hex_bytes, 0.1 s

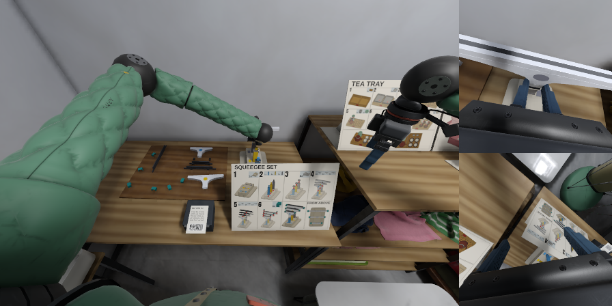R 417 316 334, -1 100 0, -66 0 -75, 110. L 147 541 701, 1 70 71, 100 0 -2, 25. Base. Camera 699, 0 68 73, 100 0 0

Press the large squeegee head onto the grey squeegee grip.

8008008008008008000007EB801817800800800FCF800800800
